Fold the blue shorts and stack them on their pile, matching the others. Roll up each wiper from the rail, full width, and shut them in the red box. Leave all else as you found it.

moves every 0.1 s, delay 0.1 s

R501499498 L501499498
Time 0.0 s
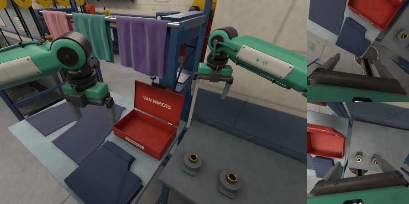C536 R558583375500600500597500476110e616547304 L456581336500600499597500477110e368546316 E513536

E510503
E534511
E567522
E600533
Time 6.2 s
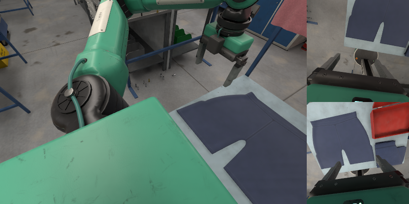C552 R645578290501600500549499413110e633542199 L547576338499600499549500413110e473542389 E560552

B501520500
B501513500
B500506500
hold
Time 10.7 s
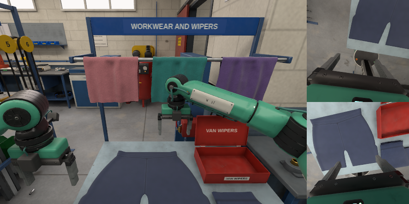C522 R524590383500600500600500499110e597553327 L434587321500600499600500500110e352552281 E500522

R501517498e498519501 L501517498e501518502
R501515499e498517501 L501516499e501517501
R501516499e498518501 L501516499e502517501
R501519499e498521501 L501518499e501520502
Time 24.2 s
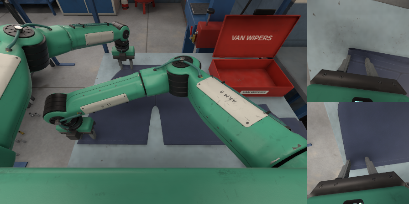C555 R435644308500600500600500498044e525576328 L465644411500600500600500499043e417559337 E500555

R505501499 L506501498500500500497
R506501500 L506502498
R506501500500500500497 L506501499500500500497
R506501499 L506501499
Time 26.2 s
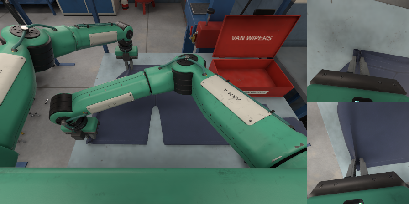C555 R439643308500600500600500499012e528576329 L468644411500600500600500499011e419559338 E500555

R501502499500501500500 L501502499500500500497
R501502499500500500497
L501502499500500500497
hold
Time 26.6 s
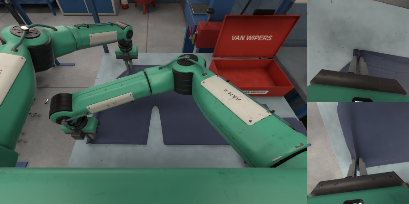C555 R439643308500600500600500499009e528576330 L468644411500600500600500499009e419559338 E500555

hold
R503494499500500500497 L502497499501500500500
R505484499500500501504 L504492498502500500500
R508474500500500501504 L506484498503500500500
R512466499500500501500 L508478498503500500500
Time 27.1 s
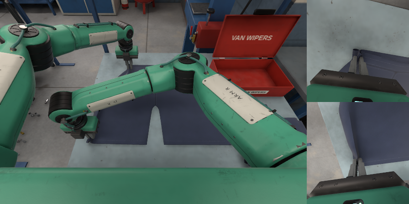C555 R440639308499600500600501499005e530573330 L469642410500600501600500499008e418557337 E500555

R516462498501500502504 L510477498503500500500e503485500
R518464498 L511479499503500501500
R521466499500500502500 L514480499504500501500
R524468499499500502500 L515481499
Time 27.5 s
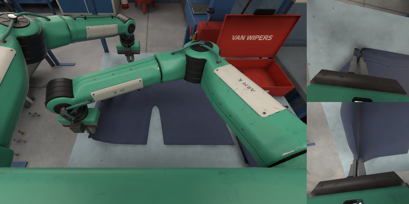C555 R446624308497600501600503499004e538565334 L473633411499600506600501499008e418550337 E500555

R528471499500500503500 L515482499503500501500
R530473499500500503500 L517483499503500501500
R531475499499500502500 L518485498503500501500
R532477499498500502500 L519487498503501501500
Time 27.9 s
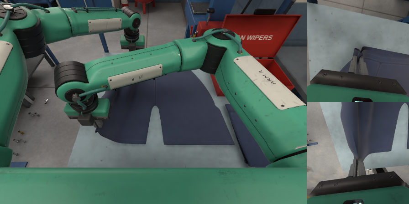C555 R458612308492600500600508499004e551560337 L480626410498599510600502499008e421546337 E500555

R534479499497500503500 L519487499503500501500
R536481499496500503500 L520488499503500500500
R536484498496500503500 L521490499502500500500e517495502
R536486498497499503500e542506498 L520491499502500501500
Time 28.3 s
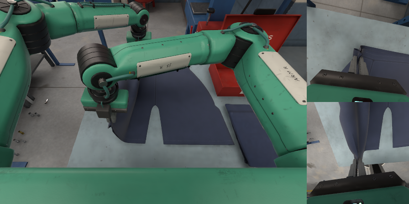C555 R472603308488599496599512498004e568559338 L487622410497599514600503499008e426543338 E500555

R537488499497499503500e544509496 L521492498503500501500
R538490499496499503500e545507493 L521493498503500501500
R538492499496499503500 L521494499503501501500
R538493499496499503500 L521495499
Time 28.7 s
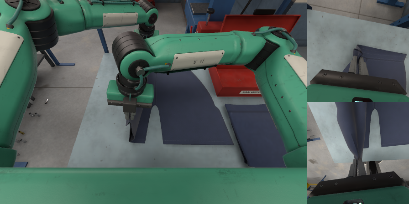C555 R487600307483598491599517499004e587562335 L496620410496598518600505499008e433542338 E500555

R539495498496500503500 L521497498502500501500
R539495499496500503500 L522496499503500501500
R538498499496499503500 L522497499503500501500
R538500499496499503500 L521499499503500501500
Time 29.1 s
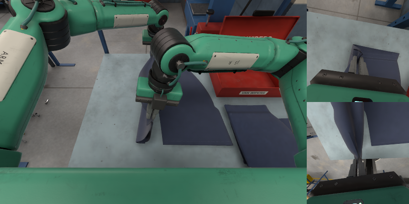C555 R504598307478596486598522498004e607566327 L505619410494598521600506498008e441543338 E500555

R537502499497499503500 L520500499503500501500
R537503499497499503500 L520501499503500501500
R537505498497499503500 L521502498
R537506498497499504500 L520502498502500501500
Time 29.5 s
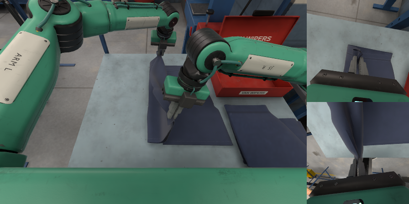C555 R520600307473594481596527499004e626570315 L514620410493597524600508499008e449545338 E500555

R536507498498499504500 L520503498503501501500
R536509498499500504500 L519504499504501501500
R535512499499500504500 L519506499503500501500e525507495
R534514499500500504500e535500454 L518507499503500501500
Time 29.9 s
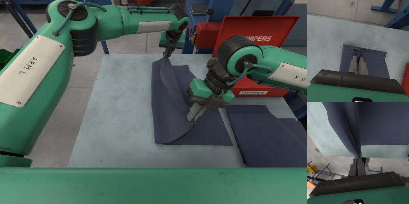C555 R535603307467592478594533499004e643573296 L523622410491596528600510498008e458547337 E500555

R533516499500500504500 L518508499503500501500
R531518499500500505500 L516508499503500501500
R529521499501501505500 L516510499503501501500
R529522499503501505500 L515512499503501501500
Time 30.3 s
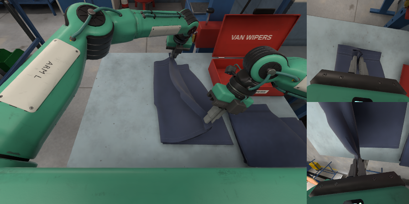C555 R549610307461589478592540499004e655571276 L530624410489594532599512499008e466549335 E500555

R528525499504502505500 L515514498503500502500
R525527499504502505500 L513514499504500502500
R520530499504502506500 L511516499504501501500
R516531500504502506500 L507516500504501501500
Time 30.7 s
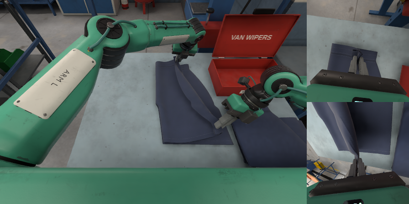C555 R561621307454587484588547499004e661567258 L537630410487592536599514499008e474555333 E500555

R512533500504502507500 L505518499503500502500
R510534499504502507500 L504517499503500502500
R507529499503502505500 L503515498503501501500
R503521499502502503500 L501511499503501501500
